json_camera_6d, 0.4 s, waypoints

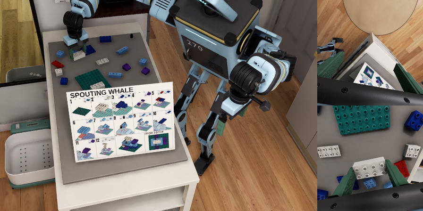R -406 -259 1822, -6 65 75, -78 44 -44, 62. L 241 55 1205, -6 67 74, -70 50 -51, 110. Base. Camera 1296, 6 -67 -74
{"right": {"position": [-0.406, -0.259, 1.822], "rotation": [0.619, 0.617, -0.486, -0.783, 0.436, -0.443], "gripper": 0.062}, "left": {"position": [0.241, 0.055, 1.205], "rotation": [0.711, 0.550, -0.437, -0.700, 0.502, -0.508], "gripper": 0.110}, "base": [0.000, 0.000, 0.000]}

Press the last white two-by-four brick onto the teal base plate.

{"right": {"position": [-0.325, -0.167, 1.749], "rotation": [0.560, 0.641, -0.525, -0.827, 0.391, -0.405], "gripper": 0.052}, "left": {"position": [0.241, 0.055, 1.205], "rotation": [0.711, 0.551, -0.437, -0.700, 0.502, -0.508], "gripper": 0.110}, "base": [0.000, 0.000, 0.000]}
